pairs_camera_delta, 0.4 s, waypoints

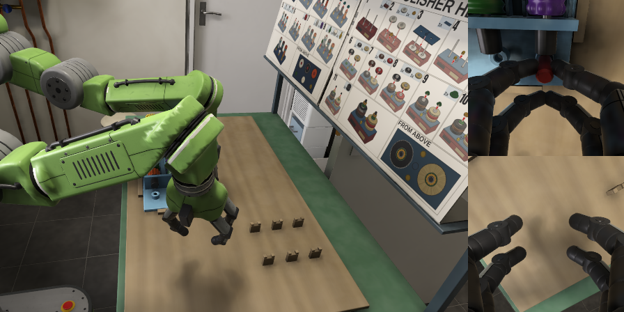R -57 127 606, 1 61 79, 96 22 -18, 44, tips 18 -30 146, 18 30 147, -18 30 146, -18 -30 147. L -91 78 831, -9 83 55, 97 -6 25, 8, tips 19 11 145, 18 -14 145, -18 -5 145, -18 5 145. Base. Camera 582, 9 -83 -54

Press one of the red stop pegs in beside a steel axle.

R: position x=+1 y=+1 z=+0 rotation rx=+0.0 ry=+0.0 rz=+0.0 grip=+1 thumb thumb_x=+0 thumb_y=+0 thumb_z=+0 index index_x=+0 index_y=+0 index_z=+0 middle middle_x=+0 middle_y=+0 middle_z=+0 ring ring_x=+0 ring_y=+1 ring_z=+0 | L: position x=-3 y=+11 z=+8 rotation rx=-0.3 ry=-0.2 rz=+0.2 grip=-8 thumb thumb_x=+0 thumb_y=-20 thumb_z=-10 index index_x=+0 index_y=+30 index_z=-16 middle middle_x=+0 middle_y=+26 middle_z=-17 ring ring_x=+0 ring_y=-26 ring_z=-16 | base forward=+0 left=+0 turn_left=+0.0
